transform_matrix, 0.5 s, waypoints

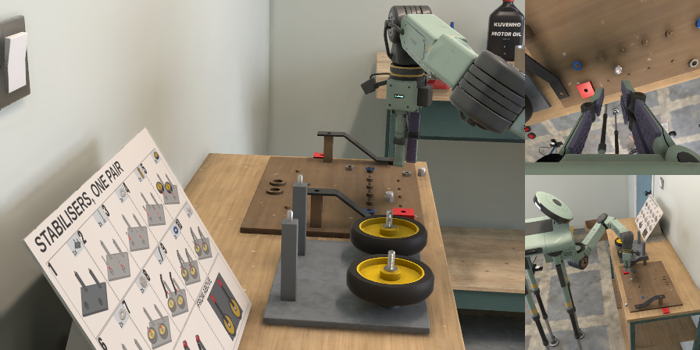R 544 -134 113, 0 1 -100, -42 -91 -1, 28. Base. Camera 785 1391 551, 2 -95 -30, -100 -2 0
matrix: 0.909 -0.418 0.001 0.544 -0.418 -0.908 0.007 -0.134 -0.002 -0.007 -1.000 0.113; gripper: 0.028
base: 0.000 0.000 0.000

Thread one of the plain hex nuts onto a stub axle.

matrix: 0.993 0.121 -0.002 0.507 0.121 -0.993 -0.003 -0.297 -0.002 0.003 -1.000 0.068
